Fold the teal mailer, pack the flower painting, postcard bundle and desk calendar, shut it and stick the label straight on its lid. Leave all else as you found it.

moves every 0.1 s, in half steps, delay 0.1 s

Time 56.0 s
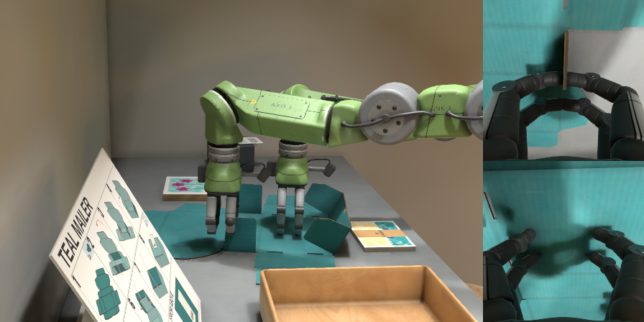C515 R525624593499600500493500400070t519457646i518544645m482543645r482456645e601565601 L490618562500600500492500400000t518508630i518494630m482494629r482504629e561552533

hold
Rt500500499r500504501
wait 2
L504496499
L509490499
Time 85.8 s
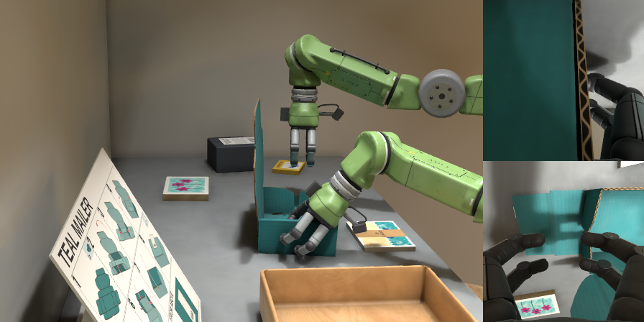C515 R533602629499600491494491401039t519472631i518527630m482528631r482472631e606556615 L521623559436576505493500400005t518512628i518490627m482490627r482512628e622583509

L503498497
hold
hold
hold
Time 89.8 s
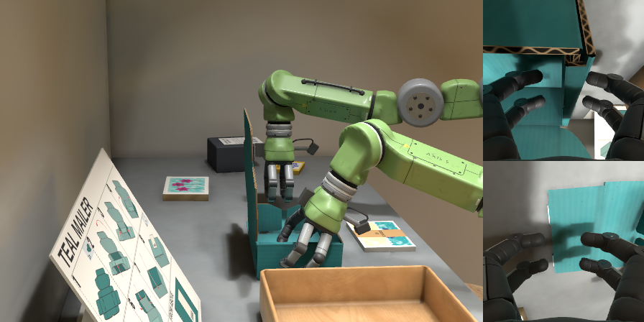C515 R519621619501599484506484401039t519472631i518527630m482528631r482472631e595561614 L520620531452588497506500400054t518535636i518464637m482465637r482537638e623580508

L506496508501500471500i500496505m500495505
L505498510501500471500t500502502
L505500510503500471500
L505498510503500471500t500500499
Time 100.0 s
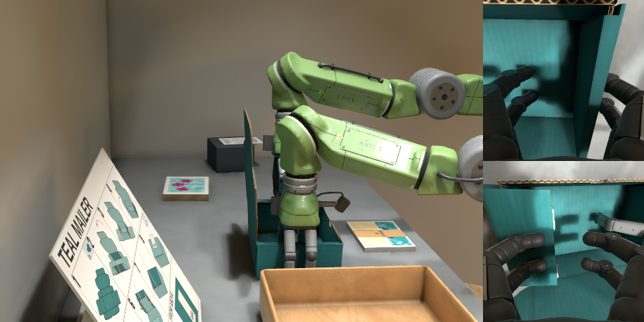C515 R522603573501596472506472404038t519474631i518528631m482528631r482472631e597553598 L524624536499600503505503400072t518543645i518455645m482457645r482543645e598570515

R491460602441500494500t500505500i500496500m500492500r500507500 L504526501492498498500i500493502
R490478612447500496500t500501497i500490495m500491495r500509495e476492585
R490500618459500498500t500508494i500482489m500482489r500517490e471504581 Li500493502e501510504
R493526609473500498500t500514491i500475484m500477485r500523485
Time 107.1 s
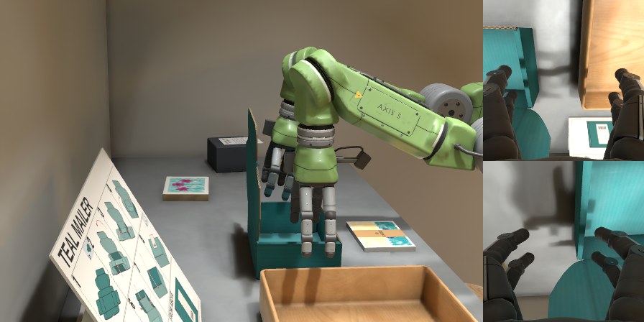C515 R516603596480598499503500400089t519446647i518551646m482550646r482446647e604561602 L527598513500600500506500400126t518574647i518426646m482426646r482574647e601560509

R506496602499506502500t500489501i500516500m500516500r500485500
R504496602501508503500
R504496602501508503500t500495499
R504496602501506503500t500496499
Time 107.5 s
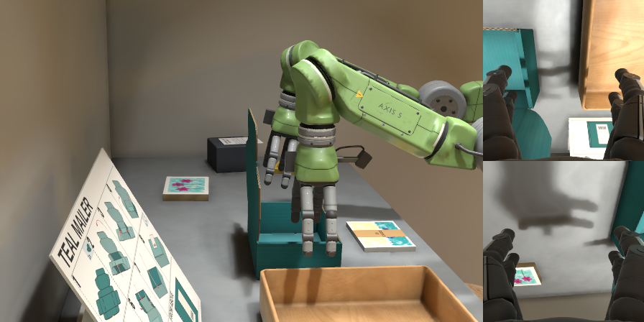C515 R517602618479598500499499400126t519429648i518574647m482573647r482426647e604561609 L528598514500600500506500400126t518574647i518426646m482426646r482574647e601560509

R504496602501506503500t500497499e491504537
R504496602501508503500e488504538
R504496602501508503500
R504494602501508503500 L503498499
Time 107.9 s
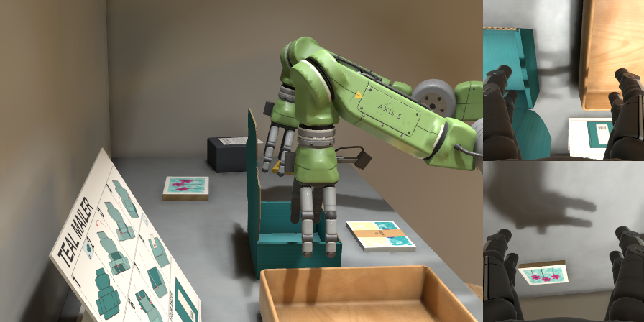C515 R517601640478598501494499400126t519426647i518574647m482574647r482426647e602561618 L528598514500600500506500400126t518574647i518426646m482426646r482574647e601561509

R506496596503506503500
R505496579503506503500
R504498556501504503500
R501496530
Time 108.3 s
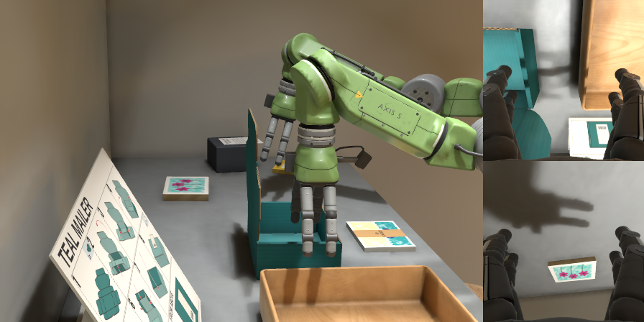C515 R518601660477597502489500401126t519426647i518574647m482574647r482426647e600559626 L528598514500600500506500400126t518574647i518426646m482426646r482574647e601561509

hold
R503498499
hold
hold
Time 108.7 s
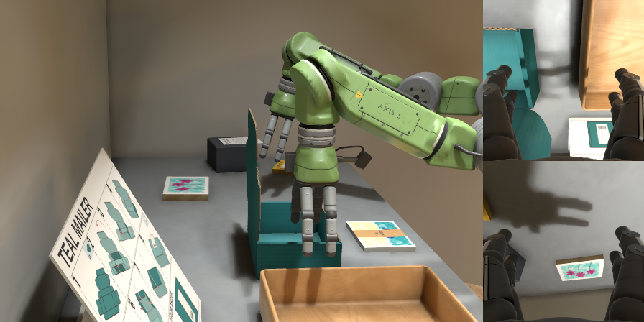C515 R518600664476597502488500401126t519426647i518574647m482574647r482426647e599559628 L528598514500600500506500400126t518574647i518426646m482426646r482574647e601561509

hold
R504498499
hold
hold
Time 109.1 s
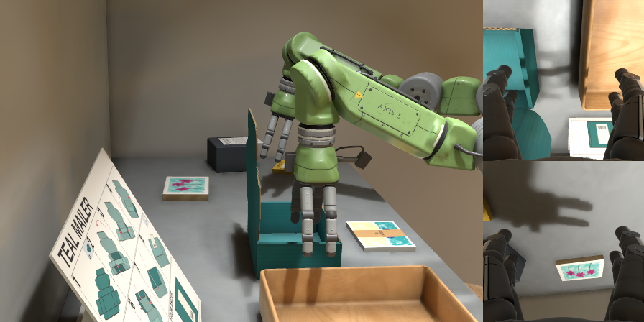C515 R518600664476597503488500401126t519426647i518574647m482574647r482426647e600559628 L528598514500600500506500400126t518574647i518426646m482426646r482574647e601561509

R503498499
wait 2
Lt500502499i500499499m500498499r500502499
Lt500509495i500491496m500491496r500509496
Lt500518488i500481489m500481489r500519489
Lt500523484i500475485m500476485r500524485
Lt500519485i500479486m500479486r500520486
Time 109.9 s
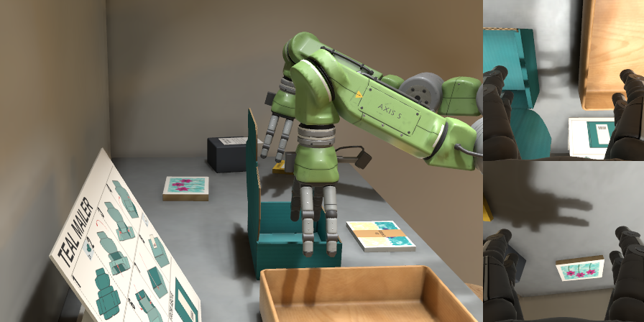C515 R518600664476597503488500401126t519426647i518574647m482574647r482426647e600559628 L528598514500600500506500400126t518583642i518418643m482418643r482582643e601561509

hold
Lr500506495
Li500499498
Lr500501499
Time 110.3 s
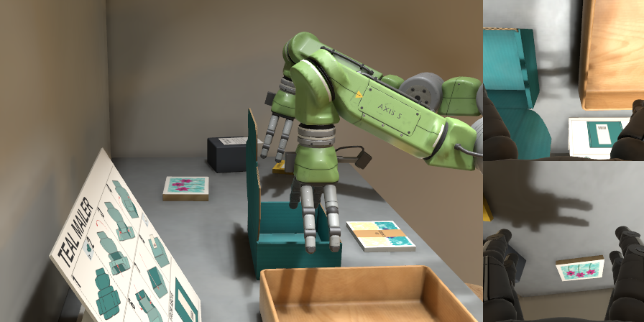C515 R518600664476597503488500401126t519426647i518574647m482574647r482426647e600559628 L528598514500600500506500400126t518601627i518398629m482397629r482601630e601561509

Rt500499499i500501499m500502499r500499499
Rt500492495i500509495m500509495r500491495
Rt500482488i500519489m500519489r500481489
Rt500476483i500525484m500524484r500475484
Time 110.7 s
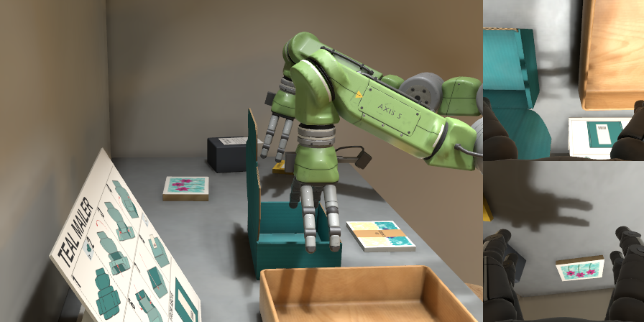C515 R518600664476597503488500401126t519424645i518576646m482576646r482424646e600559628 L528598514500600500506500400126t518602627i518399629m482397629r482602629e601561509

Rt500480485i500521486m500521486r500479486
Rt500490491
hold
hold
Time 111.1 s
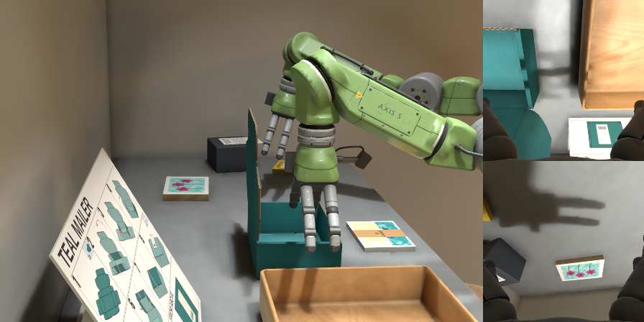C515 R518600664476597503488500401126t519399628i518601630m482601630r482399630e600559628 L528598514500600500506500400126t518602627i518399629m482397629r482602629e601561509

Rr500500499
B500499504
B499495517
B497490534
B496485550
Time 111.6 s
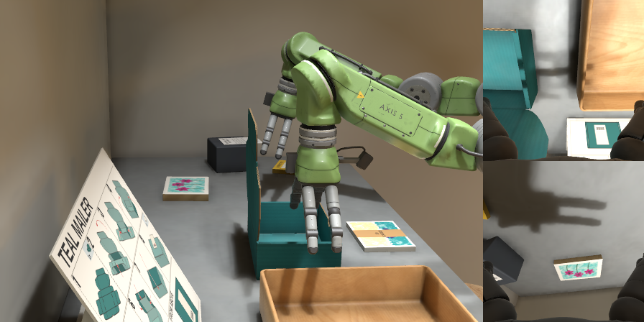C515 R516600662476597502490500400126t519399627i518602629m482602629r482399629e599559628 L529598512500600500508500400126t518602627i518399629m482397629r482602629e602561509

B496483560
B495481565
B495482563
B496484554
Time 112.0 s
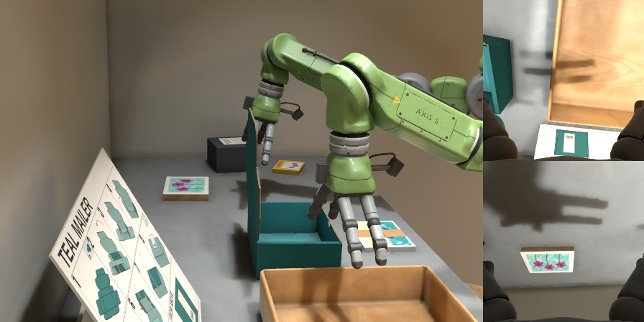C515 R503600644476597498507500400126t519399627i518602629m482602629r482399630e590559624 L541598498500600500524500403126t518602627i518399629m482397629r482602629e613561508

B497488541
B498493524
hold
hold
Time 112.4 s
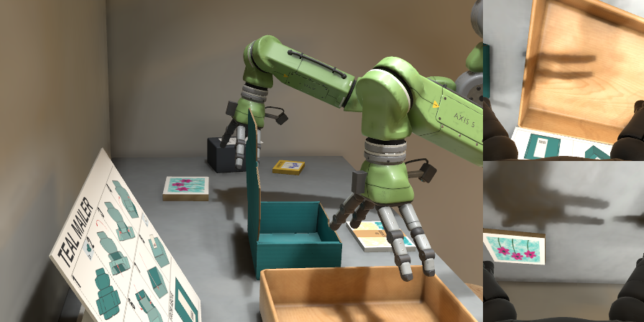C515 R495600630476597495520500402126t519399627i518602629m482602629r482399630e583559620 L551598490500600500536500407126t518602627i518399629m482397629r482602629e621561508

hold
hold
hold
hold
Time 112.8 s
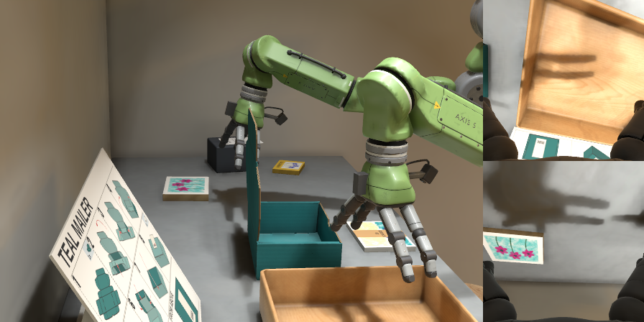C515 R495600629476597495520500402126t519399627i518602629m482602629r482399630e584559620 L551598489500600500536500407126t518602627i518399629m482397629r482602629e621561508

R476512530500504508500t500506504i500494503m500494503r500506503
R447526561497510516500t500506504
R435534574498512518500t500506505r500506503
R435532574498512520500t500501501i500498501m500499501r500501500
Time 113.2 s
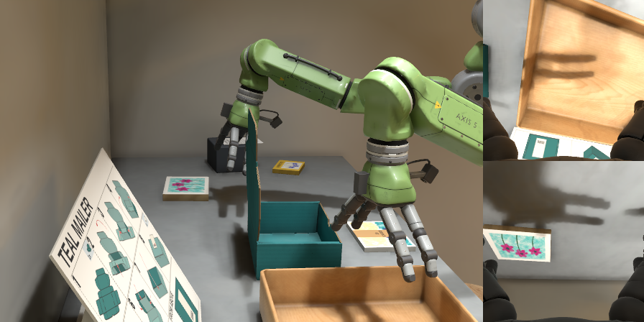C515 R489603636471596495517500401126t519404630i518598632m482597632r482405633e581560623 L551598489500600500536500407126t518602627i518399629m482397629r482602629e621561508

R437532575500512521500t500502502i500496503m500496503r500505503
R440530571500512521500t500500501i500498501m500498501r500499500
R451526558500510519500i500496502m500497502r500503502
R464520541500508515500t500505503i500490505m500490505r500510505
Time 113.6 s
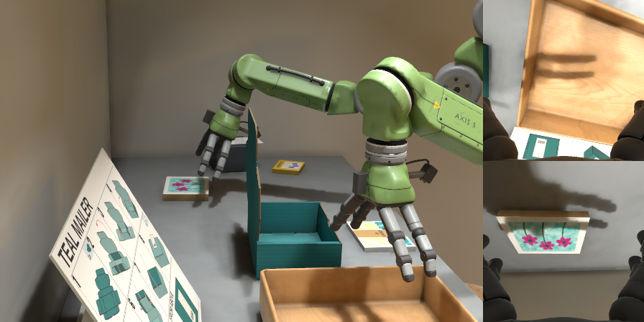C515 R475610651459591496508500400126t519406632i518594634m482594634r482409635e574559631 L551598489500600500536500407126t518602627i518399629m482397629r482602629e621561508

R483510522t500501501i500501500m500500499r500499499
R496502507m500502499
Ri500505497m500505497
hold
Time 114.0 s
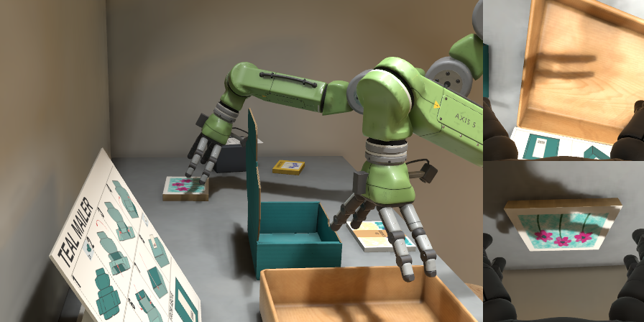C515 R469613657454589497505500400126t519407634i518592636m482591635r482410636e572558633 L551598489500600500536500407126t518602627i518399629m482397629r482602629e621561508

R503496499
hold
R503506499
R501522498
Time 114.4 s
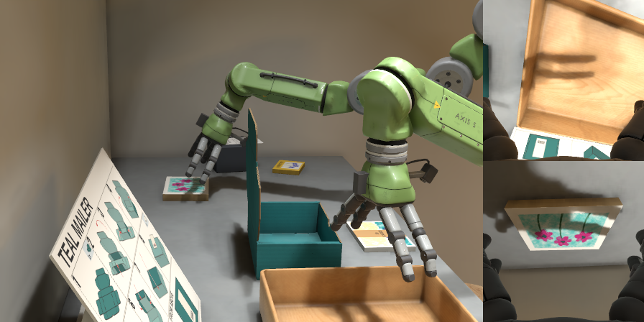C515 R469613657453588498505500400126t519407634i518593634m482593634r482407634e572559633 L551598489500600500536500407126t518602627i518399629m482397629r482602629e621561508

R501532498
R501534498
R503530499
R503524499
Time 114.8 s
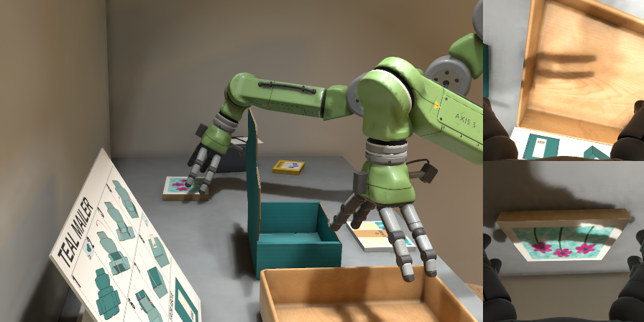C515 R469620657454589498505500400126t519407634i518593634m482593634r482407634e571560633 L551598489500600500536500407126t518602627i518399629m482397629r482602629e621561508

R503514499
R503504499
hold
hold
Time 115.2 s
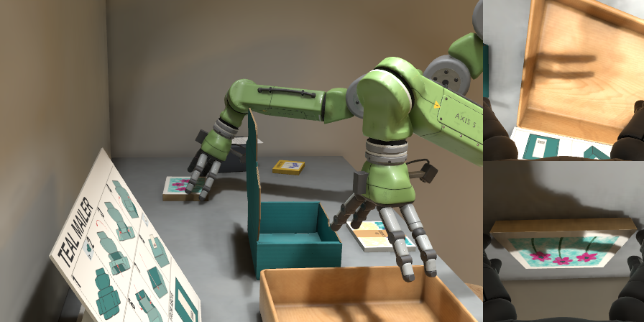C515 R469623657454589498505500400126t519407634i518593634m482593634r482407634e571561633 L551598489500600500536500407126t518602627i518399629m482397629r482602629e621561508

Rt500507505i500494504m500494504r500506505
Rt500512509i500489508m500489508r500512509
Rt500513509i500488508m500488508
Rt500511507i500488508m500488508r500513508
Rt500499499i500499500m500495503r500507504
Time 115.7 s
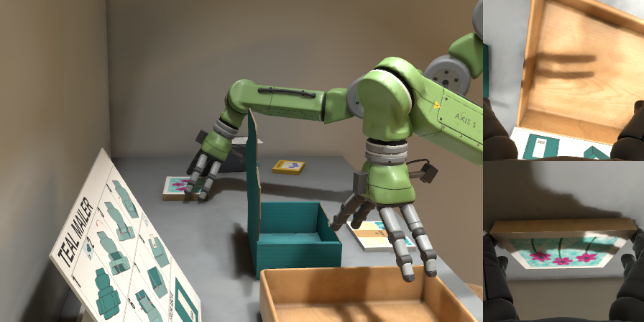C515 R469623657453588498505500400126t519417641i518585640m482585640r482416641e571561633 L551598489500600500536500407126t518602627i518399629m482397629r482602629e621561508

R503498499m500495503r500506503
Rt500503501i500492504m500495502r500506502
Rt500508504i500485507m500489505r500513505
Rt500506503i500488506m500491503r500510504
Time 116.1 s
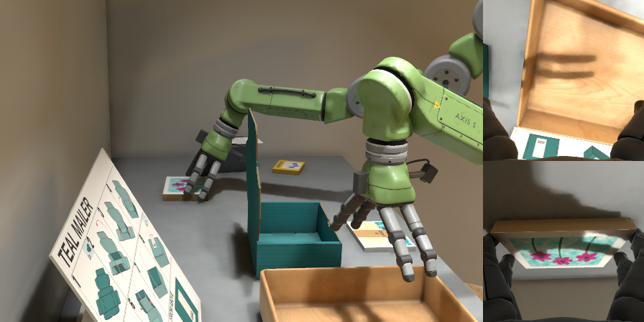C515 R469623657453588498505500400126t519416641i518584640m482579644r482422644e571561633 L551598489500600500536500407126t518602627i518399629m482397629r482602629e621561508

Rt500506503i500488506m500492503r500510504
Rt500508503i500487505m500493502r500509503
Rt500509503i500485506m500494502r500509503
Rt500510504i500483507m500492503r500510504
Rt500510504i500481507m500491503r500511503
Rt500511505i500480508m500490504r500513504
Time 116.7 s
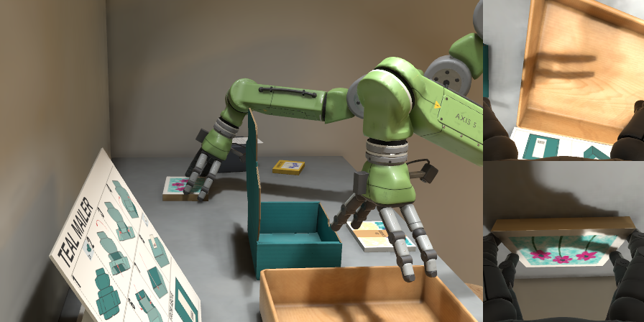C515 R469623657453588498505500400126t519419642i518583642m482573646r482427647e571561633 L551598489500600500536500407126t518602627i518399629m482397629r482602629e621561508

R516502497t499513505i500478508m500490503r500514504
R537504489t499514505i500477508m500489503
R555504484i500477508m500489503r500512503
R563504480t500513505i500478508m500493502r500510503
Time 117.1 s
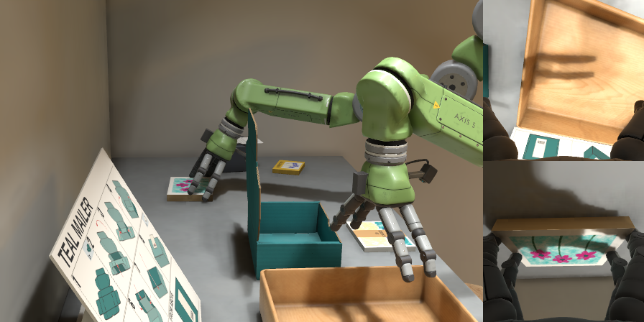C515 R473622656452588498505500400126t518419642i518582642m482569647r482431648e575564632 L551598489500600500536500407126t518602627i518399629m482397629r482602629e621561508

R563504480t500511505i500482507m500498501r500505502
R560504481t500508503i500486505m500502499r500501500
R558504480t500507503i500489505m500506498r500497499
R558504480t500505502i500492504m500507497r500494498
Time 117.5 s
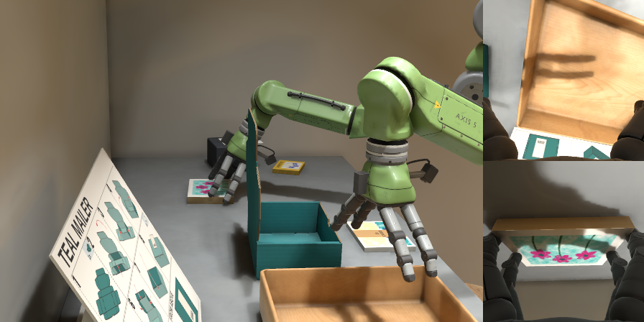C515 R486622652452588498504500400126t519418642i518582642m482570647r482430648e587572628 L551598489500600500536500407126t518602627i518399629m482397629r482602629e621561508

R560504481t500504502i500493503m500507497
R560504483t500503502i500494503m500505498r500495498
R553504483t500503501i500495502
R542502486i500497501m500501500
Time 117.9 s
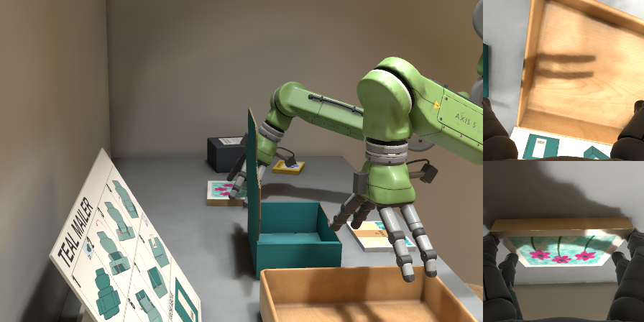C515 R498623648453588498505500400126t519416641i518582642m482577644r482425646e599577624 L551598489500600500536500407126t518602627i518399629m482397629r482602629e621561508

R528502492t500508504i500492504m500494503r500502501
Rt500514506i500482507m500484505r500513504
R504502499t500521507i500470509m500472507r500526506
Rt500524508i500465510m500472506r500529506
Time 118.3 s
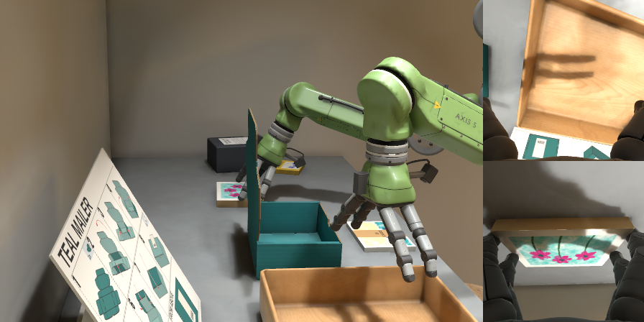C515 R502622647453588498505500400126t519418642i518582642m482571647r482429647e604578622 L551598489500600500536500407126t518602627i518399629m482397629r482602629e621561508

Ri500466509m500481504r500521504
R502498501500500500500t500520507i500469509m500482504
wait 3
Rt500512505i500481507m500489503r500512503
Rt500502501i500497502m500498501r500502501
Rt500499500i500501500m500501500r500499500
Rt500499499i500501499m500502500r500498500
Rt500498499i500501499m500503500r500497500
Rt500498498i500502498m500503499r500497499
Rt500495496i500507494m500512494r500487493
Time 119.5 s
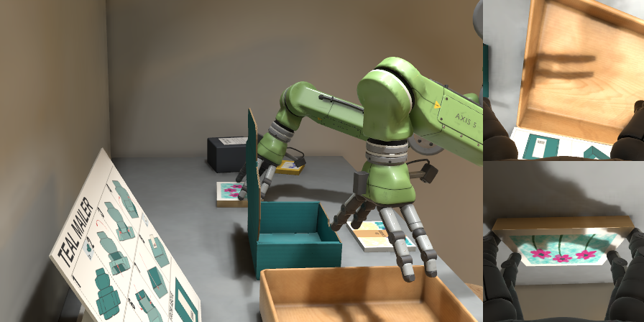C515 R502622647453588498505500400126t519416641i518584641m482571648r482429648e604578622 L551598489500600500536500407126t518602627i518399629m482397629r482602629e621561508

Rt500492493i500513491m500521486r500479486
Rt500494495m500523484r500478485
Ri500505496m500512491r500489492
Ri500499500m500503498r500497498
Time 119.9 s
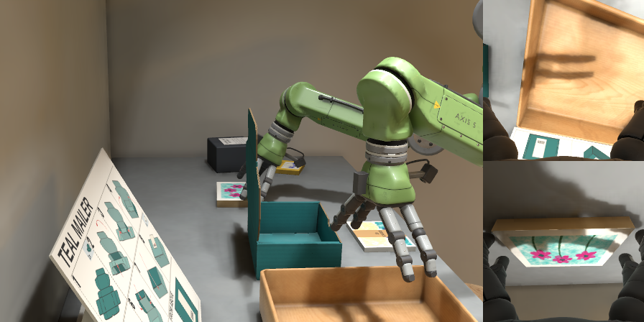C515 R502622647453588498505500400126t519409635i518595633m482588637r482412637e604578622 L551598489500600500536500407126t518602627i518399629m482397629r482602629e621561508

Rt500501501i500496502r500501501
Ri500497502
hold
R498500499500500494500
R490506497501500475500
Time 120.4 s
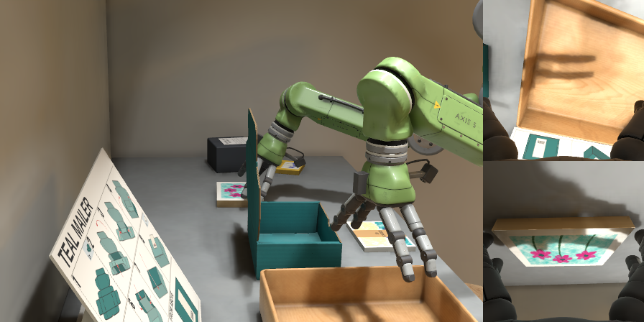C515 R502622647453588498505500400126t519409635i518591635m482591635r482409635e604578622 L551598489500600500536500407126t518602627i518399629m482397629r482602629e621561508

R484508497501500463500
R481504500503500457500
R481502500504500455500
R481500500503500457500
